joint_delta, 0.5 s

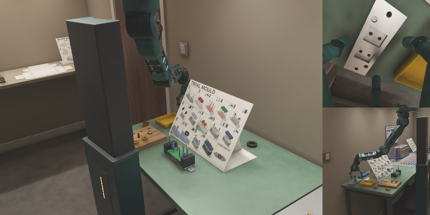R joints -35 32 54 -31 -59 -127, 535 258 50, 0 0 -100, -99 14 0, 96, tips 0 -56 152, 49 28 152, -49 28 152. Torso joints 831. Base. Camera -555 -902 746, 56 73 -39, 77 -63 -7

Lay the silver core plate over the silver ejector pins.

R500519409468562555501t500500500i500500500m500500500 B500500500
